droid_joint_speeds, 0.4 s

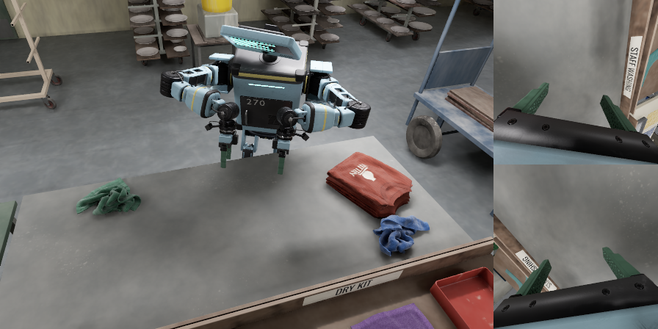R joints 123 30 -100 102 83 -78 -18, 535 -112 1079, 35 1 -94, -94 -1 -35, 98. L joints 113 31 -87 103 76 -89 -18, 532 119 1082, 35 0 -94, 94 2 35, 98. Torso joints 475. Base. Camera 1585 131 2004, -74 -11 -66, -17 99 3

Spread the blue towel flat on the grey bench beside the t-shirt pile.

[-0.02, 0.07, 0.02, 0.04, -0.01, 0.03, 0.15, 0.14, -0.11, 0.27, 0.01, 0.14, -0.20, 0.12, 0.30, 0.17, 0.000, 0.000, 0.000, 0.000]
